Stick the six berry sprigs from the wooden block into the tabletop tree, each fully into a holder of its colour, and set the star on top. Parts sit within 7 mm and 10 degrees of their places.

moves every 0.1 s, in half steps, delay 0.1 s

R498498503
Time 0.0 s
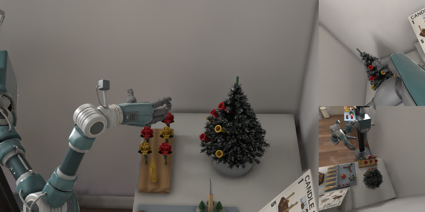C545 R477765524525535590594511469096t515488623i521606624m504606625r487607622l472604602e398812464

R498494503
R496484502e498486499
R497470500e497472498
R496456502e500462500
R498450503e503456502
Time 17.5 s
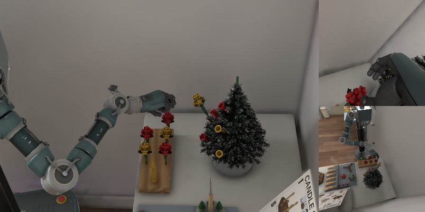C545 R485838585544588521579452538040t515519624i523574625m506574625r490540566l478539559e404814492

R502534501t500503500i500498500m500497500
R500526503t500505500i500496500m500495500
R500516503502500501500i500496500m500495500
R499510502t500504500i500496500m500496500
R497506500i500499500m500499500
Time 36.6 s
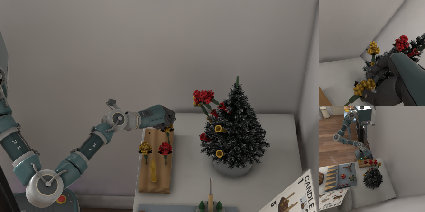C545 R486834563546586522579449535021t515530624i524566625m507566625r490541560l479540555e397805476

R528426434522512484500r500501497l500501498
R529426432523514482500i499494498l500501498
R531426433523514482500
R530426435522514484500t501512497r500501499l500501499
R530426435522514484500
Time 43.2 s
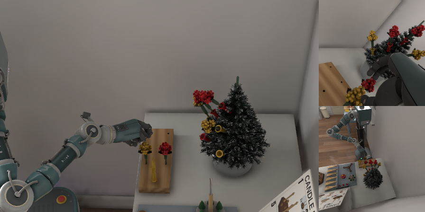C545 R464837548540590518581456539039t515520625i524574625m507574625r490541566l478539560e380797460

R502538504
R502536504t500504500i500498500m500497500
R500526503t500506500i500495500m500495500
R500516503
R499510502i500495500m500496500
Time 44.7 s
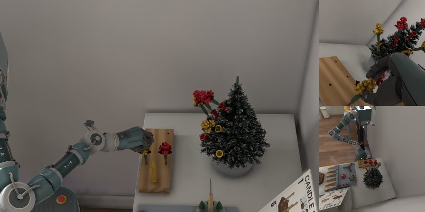C545 R465847549539590519581456539025t515528625i524568626m506568625r490541565l479539559e379802463

R497474500m500494498r500500497
R497448500501502498500m500494498r500500497l501501497
R502432494504506498500t502512497
R505424486509510501500r500500497e506458482
R510416473516518502500t501511497r500501497l500500498e499450477
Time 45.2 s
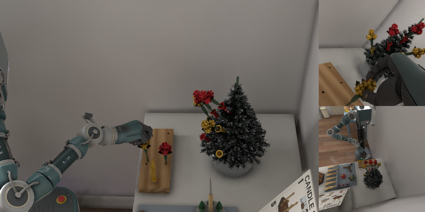C545 R465836548540589520582455536020t515530624i523565625m506566625r490540561l479540555e380798461

R515410462520524502500
R516408457522528501500m500495498r500501497l500500498
R517410456522528501500
R522418456523528502500
R529428457523528502500r500501499l500501499
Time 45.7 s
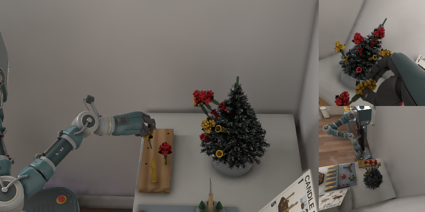C545 R470812537544586527588453507019t515531624i523565625m506566625r490541557l479540552e378786455

R536442457523528502500
R543454454522528501500
R552468456522528501500
R559484456523528502500
R567498455523528502500
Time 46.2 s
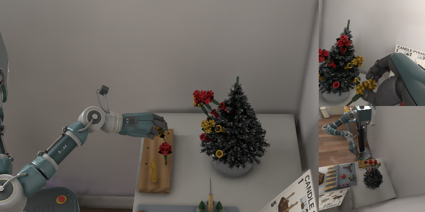C545 R482800525550580533586457474019t515531624i523565625m506565625r490542556l478541551e379783455

R574510455522528501500e528538526
R580518454522528501500
R582524455522528501500
R579530459522530501500
R576532466522528501500
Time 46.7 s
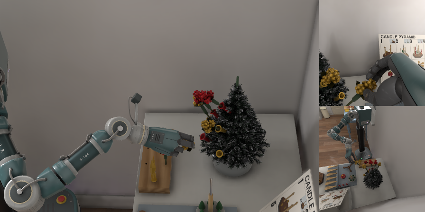C545 R504804512557574536577467445018t515532623i523565625m506565624r490542556l478541551e388794463

R559534486517522500500
R539530504512516501500
R517518507504510501500
R504504505
hold
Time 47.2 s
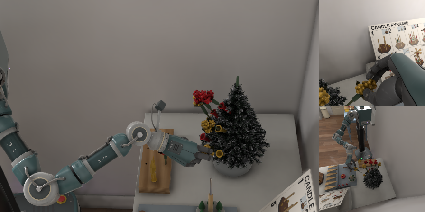C545 R517811509562570535567476430018t515532623i523565625m506565624r490542556l478541551e397804474

hold
R501512508502502497500
R507522515504504495500e502514511
R507524517504502495500e505514514
R507516515
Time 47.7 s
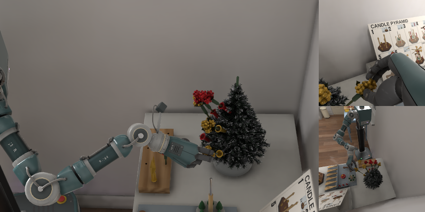C545 R518815511564568535565476428018t515532623i523565625m506565624r490542556l478541551e397806476

R505516516t500509498i500495499r499501499l500501500
R505516516
R507516517
R509518519
R508524520i499495499m500494499
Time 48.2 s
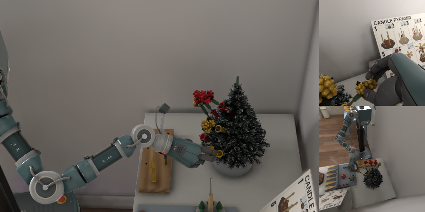C545 R520819515565567535565475428017t514533624i524564625m506566624r489543556l478542551e398809480

R511530523
R512530524
R511526523
R504518518
hold
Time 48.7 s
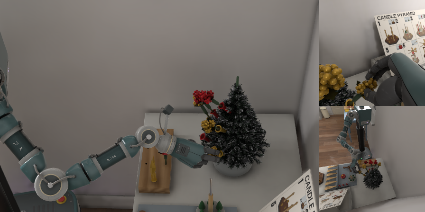C545 R523824519565567535565475428017t514533623i524564625m506566625r489543556l478542551e400812485

hold
R498502503
R496498499t501506498i499496499m500495498
Rt500502500i500499500m500498500
Rt500499500i500501500m500501500
R496496502i500502500m500502500
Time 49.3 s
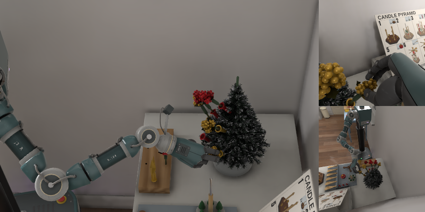C545 R523824519564568536565475429018t514532624i524564625m506566625r489543556l478542551e400812485

Rt500499500i500502500m500502500
R497498500t500499500i500502500m500502500
Rt500498500i500502500m500502500
R496496499t501490500i500507500m500507500r500499502l500499501
R496494499t501487500i500507500r500498506l500500503
R494492498t501490500i500506500r500499504l500499503
R491490496t500496500r501497504l501498506
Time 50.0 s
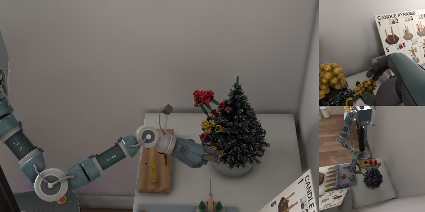C545 R522824518564568536565475428034t515523624i524572625m506573625r490542558l478541552e400812484

R477476488r501498504
R463462483497498500500l500500503
R452466495490490500500r500500502l500500502e474474454
R448482514483482500500r500500502e473474456
R452498529477476498500r500501502e476480465
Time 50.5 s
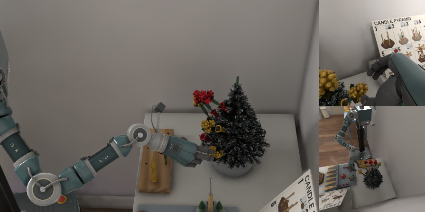C545 R515818516563569535567473431040t515519624i524574625m506575625r491539564l478540558e396808477

R459510537474474498500l501500501e480484473
R461514541474474498500
R461514541476474500500
R459512540474472498500
R459514540473472500500
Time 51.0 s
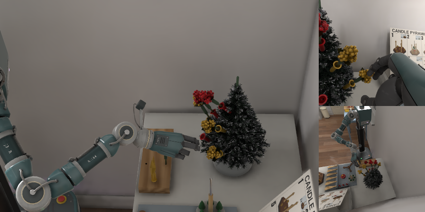C545 R504820525556576532580459456040t515519624i524574625m506575625r491540566l479539560e390804470

R461514541474474498500
R461514541474474498500
R460514542473472500500
R460512542476472500500
R459512540476474500500
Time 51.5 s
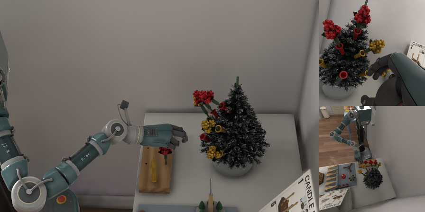C545 R493824535550583526587451489040t515519624i524574625m506575625r491540566l479539560e388800467

R459514540474474498500
R460520542474474498500
R463528540476474500500e507490500
R476540530483482500500e505500504
R489546519490490500500
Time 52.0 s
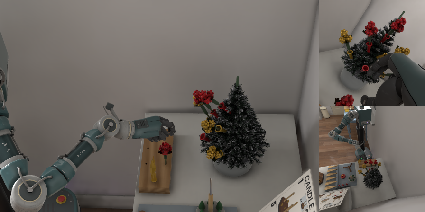C545 R483830545545588517585452522040t515519624i524574625m506575625r491540566l479539560e389798466

R495534511
R498510503
R497498500500500500500
hold
R499500502
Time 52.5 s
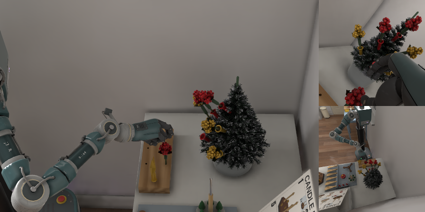C545 R482837548544588515584453527040t515519624i524574625m506575625r491540566l479539560e389800467

R502516501
R503532502500498500500
R503536502
R502532504t500502500i500497500m500497500
R502524504498500499500t500504500i500495500m500495500
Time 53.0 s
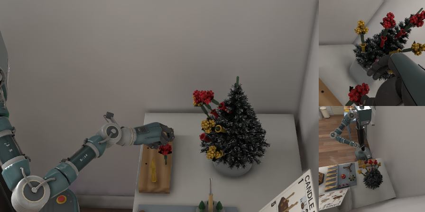C545 R482842548544588515584453528040t515519624i524574625m506575625r491540566l479539560e389803468

R500516503m500495500
R499510502t500504500i500496500m500496500
R497506500
Rt500500501i499500500m500499500
Rt500503499i499498499m500497499l500500499
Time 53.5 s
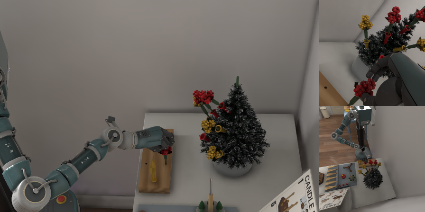C545 R483847548544588515584453529030t515524624i524568625m506569625r491540566l479539560e388805470

Rt501508498i499495499m500495498r499500497l500500497
Rt501513497i500493499m500493498
R499494502t501510498r500500497
R499476502t501510498r500500497l501501498
R498454503t501510498i499494499m500495499l501501498
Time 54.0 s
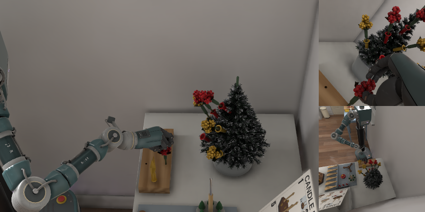C545 R483847548544589515584453529023t515527623i524565625m506565625r490540563l479539557e388805470

R499440502502500494500t501511498m500495499r500500497l501501498
R500436500502500487500m500494499r500500497l500500498
R502440501502500477500i499494498l500500498e491494491
R502444501502500470500t501511497i499493498m499494498r500501497l500500498
R504444501505500466500l500501498
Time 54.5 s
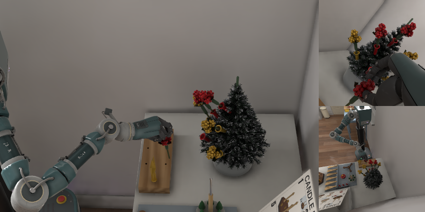C545 R484832548552584516579445528020t515528624i523564625m507564625r490540559l479540554e388801467

R504446501505502466500
R504446501503502465500
R506446502503500465500r499501499l500501499
R509450501503500465500
R512458501505500466500e481544526
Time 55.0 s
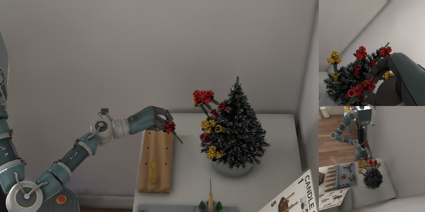C545 R486816547576563518558423525019t515529624i523563625m506563625r490541557l478542552e383808468

R518480503504500474500r500502499
R521502505501500481500
R515510503500502490500
hold
R499498502501500498500
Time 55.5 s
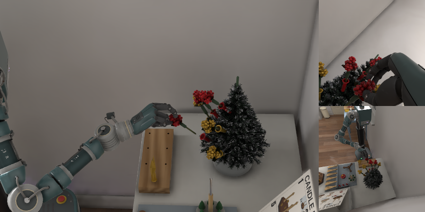C545 R491812548587546519541412523019t515529623i523563625m506562625r490543556l478542551e379819476

hold
hold
R508508503499502494500
R515518503499502492500
R515522506499502494500
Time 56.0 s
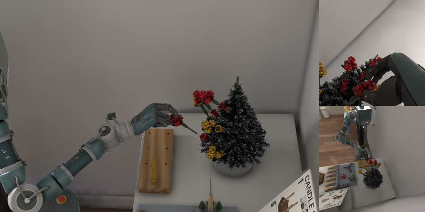C545 R492812547588544518539411523018t515529623i523563625m506562625r490543556l478542551e379822479

R514518505
R515516503500500497500t500510498
R515516503e501514523
R514518505500500500500e505512521
R516520505e504516525
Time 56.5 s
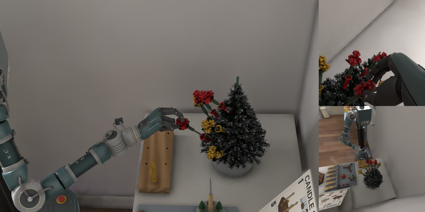C545 R497818548589541517537410523018t515530624i523563625m506562625r490543556l478542551e378828487

R521526505
R524526505
R524526505
R521526505
R514518505
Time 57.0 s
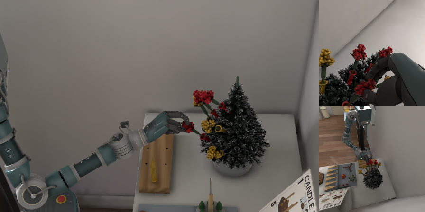C545 R502823549589541517537410523017t514531623i523563625m506563625r490543556l478542551e379833495

hold
Ri499492498m501493498
hold
R503504502
R499500502
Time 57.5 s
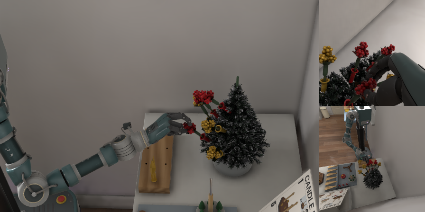C545 R503825549590541517537410523017t514531623i524564625m506563625r490543556l478542551e379834498

R495494504t501506498i499494498m500495498
R495492504t501502500i500498500m500499500
Rt500501499i500501500m500501500
Rt500500499i500503501m500503501
Rt500499500i500503500m500503500
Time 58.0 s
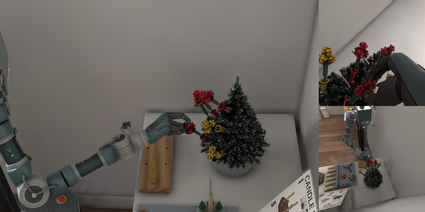C545 R503824549589542517537410523018t514530624i524563625m507563625r490543556l478542551e379833496

R494494501t500499500i500503500m500503500
hold
hold
Rt500498500i500502500m500502500
R496496502t501492500i500507500m500507500r500499502l500500502
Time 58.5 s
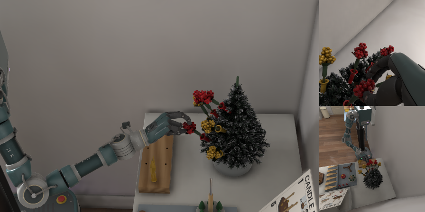C545 R502824549589541517537410523024t514528624i524567625m507567625r490543556l478542551e378833496

Rt502490501m500507500r500498506l501498505
R492494501t501494501r500498504l501497505
R487492501r500498506l501498505
R471484496r500499505l500500503
R454476492l500500502
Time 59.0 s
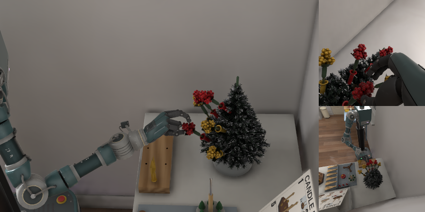C545 R501823549589541517537410523040t515519624i524574625m507574625r490541561l479540556e378833494

R443478486501504508500l500500502
R442488481502510518500r500500501
R453500476502514524500r500500501
R462510475502516528500
R466514475502516531500
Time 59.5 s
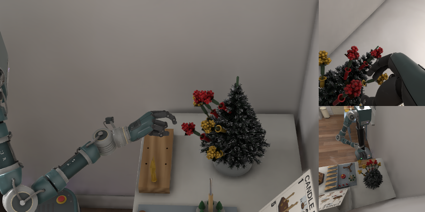C545 R488820544585551512548414519040t515519625i524574625m507574625r490540566l478540559e374823477

R468512477502516531500
R468514477503516530500
R467514474503518530500
R467514474502518531500
R469514475502516531500e507470480
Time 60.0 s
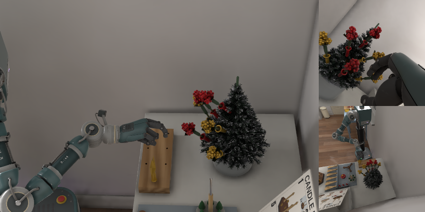C545 R479825536569572502572431507040t515519625i524574625m507574625r490540566l478540559e375814469

R469520475503516530500e506474482
R470528476504516528500
R480540483502512521500
R491542491499506512500
R496530499499502504500
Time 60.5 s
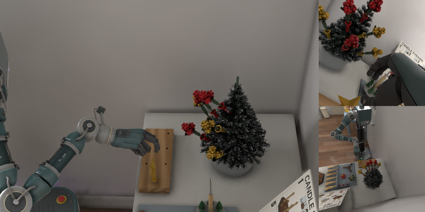C545 R471831530550587497587450494040t515519625i524574625m507574625r490540566l478540559e375810466

hold
hold
hold
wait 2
R500496500
hold
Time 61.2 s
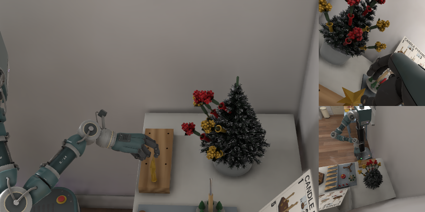C545 R471836529547588496588453493040t515519625i524574625m507574625r490540566l478540559e375811467

R499498502
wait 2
R502516501
R504536501500498500500
R503546500
R503548500t500503500i500497500m500497500
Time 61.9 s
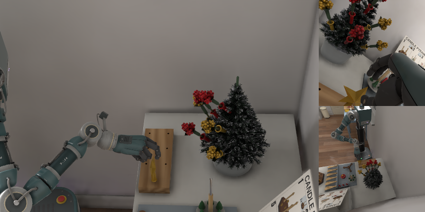C545 R472840529547588496588453494040t515519625i524574625m507574625r490540566l478540559e374812468

R502544501t500506500i500495500m500495500
R502536501
R500524503t500501500i499500500m499500500e496502502
R500514503t500505499i499498500m499498500r500500499
R500504500501500498500t500502500i500498500m500498500r500500501
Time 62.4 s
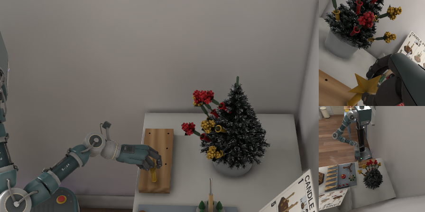C545 R473851529546589497588453494030t515524625i524570625m507570625r490540566l478540559e372816470

Rt500504499r500500499
Rt501508498i500496499m500496499r500500498l501500498
Rt500501500i500499500m500499500r500500499l500499500
Rt500504499i500498499m500498499l500500499
Rt499499501i500497500m500496500r500500502l500500501
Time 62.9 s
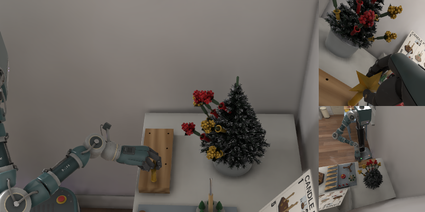C545 R473851529547588497588453494020t516531623i524566625m506566625r490540565l479539558e372816470

Rt500501501i500497501r500500501
Rt500501501i500498501
Rt500503500i500496500m500496500
Rt500499500i500494500m500501500
Rt500501500i500499500m500501500
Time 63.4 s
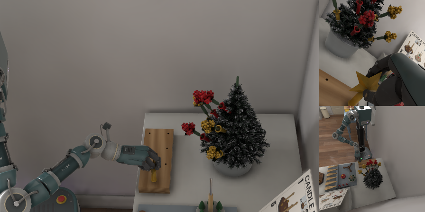C545 R473851529547588497588453494017t515531624i524563626m506563625r490540566l479539559e372816470

Rt500507498i499498499m500498499r500500499
Rt501513496i499496498m500495498r500500497l500500498
R499496502t502515496i499493498m500493498l501500497
R498472503i499493498r500500497
R499446502r500500497l501501498
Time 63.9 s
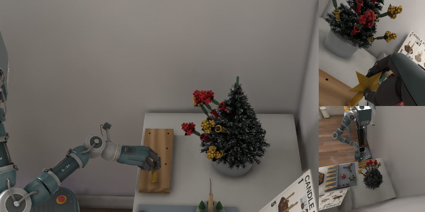C545 R473851529547588497588453494015t515533624i524562625m506563625r490540564l479539558e372816470

R500430503r500500497l501500498
R504422505500498500500r500500497l500500498
R517412510500496500500
R531404512499496502500r500501497l500500498e550470499
R538402515499496502500e558470505
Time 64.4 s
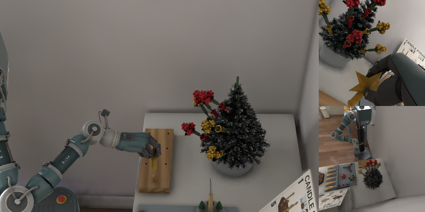C545 R475833529547588498588453495014t515533624i524562626m507562625r490540560l479540554e377810468

R542402518500494500500l500501498e559474511
R542402520501494498500e559476518
R542400518500494497500r499501499
R542400518498494499500
R542402518500494500500l500501499
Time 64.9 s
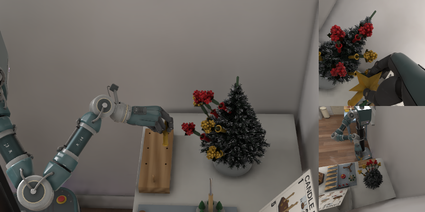C545 R487807534547588500588453499014t515533624i524562626m507562625r490541557l478541552e394803472

R543402519500494500500r500501499
R546404518500494500500
R549406521501494498500
R552408523501494498500
R558412525498494499500
